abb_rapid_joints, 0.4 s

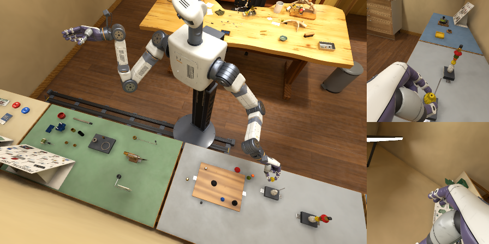R joints 49 15 26 143 -7 -96 81, 451 -447 623, 99 3 11, 2 -100 2, 96, tips 15 -12 123, 21 106 124, 4 106 125, -13 107 122, -28 104 102. L joints -24 34 40 116 -11 -93 127, 293 696 193, 49 53 -70, 73 -68 0, 8, tips 15 -31 125, 15 -64 125, 7 -45 62, -10 -43 56, -22 -41 51. Torso joints 806. Base. Camera 735 475 1186, -38 -32 -87, -61 79 -2
T_ROB_R: MoveAbsJ [49.3,14.6,26.3,142.7,-6.6,-95.8,80.5], vmax, fine, tool0;
T_ROB_R: g_MoveTo 96.0;
T_ROB_R: Set_thumb [14.9,-12.0,123.1];
T_ROB_R: Set_index [21.1,105.6,124.2];
T_ROB_R: Set_middle [3.9,106.3,125.3];
T_ROB_R: Set_ring [-12.6,106.7,121.6];
T_ROB_R: Set_little [-28.1,104.4,102.2];
T_ROB_L: MoveAbsJ [-23.6,34.3,39.8,116.1,-10.7,-92.9,126.5], vmax, fine, tool0;
T_ROB_L: g_MoveTo 8.3;
T_ROB_L: Set_thumb [15.0,-30.8,124.5];
T_ROB_L: Set_index [15.1,-63.5,125.3];
T_ROB_L: Set_middle [6.8,-44.6,62.3];
T_ROB_L: Set_ring [-10.0,-43.0,55.8];
T_ROB_L: Set_little [-21.8,-41.4,51.0];
Set_torso [806.0];
Set_base [0.0,0.0,0.0];

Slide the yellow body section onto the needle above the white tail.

T_ROB_R: MoveAbsJ [49.3,14.6,26.4,142.6,-6.5,-95.7,80.5], vmax, fine, tool0;
T_ROB_L: MoveAbsJ [-20.9,39.5,44.0,104.5,-7.3,-87.7,124.6], vmax, fine, tool0;
T_ROB_L: g_MoveTo 0.0;
T_ROB_L: Set_thumb [16.6,-43.2,121.3];
T_ROB_L: Set_index [17.2,-51.7,121.6];
T_ROB_L: Set_middle [6.8,-44.7,62.3];
T_ROB_L: Set_ring [-10.3,-42.4,55.9];
T_ROB_L: Set_little [-21.4,-41.4,51.0];
Set_base [0.0,-0.1,0.0];
